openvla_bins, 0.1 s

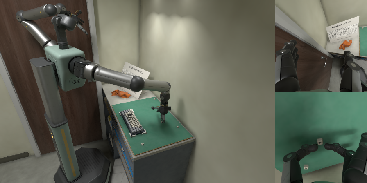R 202 234 1317, -2 86 51, -4 -51 86, 15, tips 0 -18 129, 23 102 129, 0 16 131, -23 102 129. L -470 -553 1389, 44 27 86, 47 75 -47, 126, tips 0 76 145, 23 -74 147, 0 -74 147, -23 -74 147. Base. Camera 871, 2 -88 -48

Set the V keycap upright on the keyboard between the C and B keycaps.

128 131 130 128 126 127 32 128 128 128 128 128 128 128 128 128 128 128 128 128 128 128 128 128 128 255 128 128 128 128 128 128 128 128 128 128 128 128 128 128 128
